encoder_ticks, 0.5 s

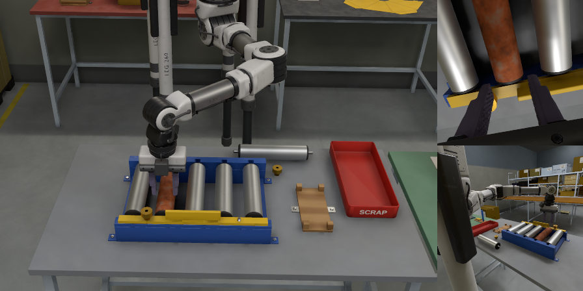R joints -14 95 93 82 84 88 127, 762 -271 137, -1 0 -100, 26 97 0, 42. Torso joints 660. Base. Camera 1815 -417 989, -80 22 -56, 25 97 1
1894,3130,3106,2980,3007,3048,3493,42,660,0,0,2048

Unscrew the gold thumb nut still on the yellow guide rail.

2006,3120,3106,2832,3017,3057,3781,42,660,0,0,2048
